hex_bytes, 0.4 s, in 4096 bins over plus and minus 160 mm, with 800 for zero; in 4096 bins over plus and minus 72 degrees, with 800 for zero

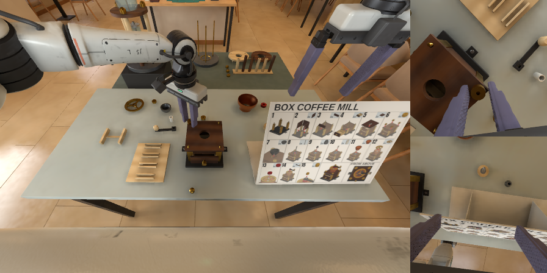R 299 236 319, 0 100 0, 100 0 0, 128. L -58 417 373, 0 100 -1, -80 0 60, 33. Base. Head 0 54. Camera 538, 0 81 58, 100 0 0

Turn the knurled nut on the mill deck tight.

8008008008008008000007F37FB80180F7FC2B4BD2800800800800800
